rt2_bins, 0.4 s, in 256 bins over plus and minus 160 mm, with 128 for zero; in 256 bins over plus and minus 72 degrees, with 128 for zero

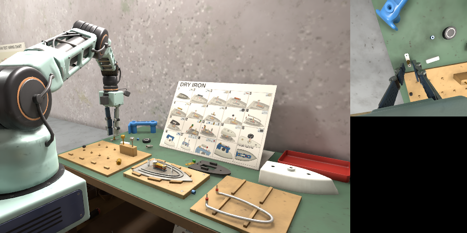R 546 422 887, -4 -1 -100, 11 -99 0, 27. Base. Camera -108 -480 1204, 75 62 -23, 63 -78 -2

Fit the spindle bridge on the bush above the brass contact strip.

0 128 128 109 128 128 128 206 128 128 128
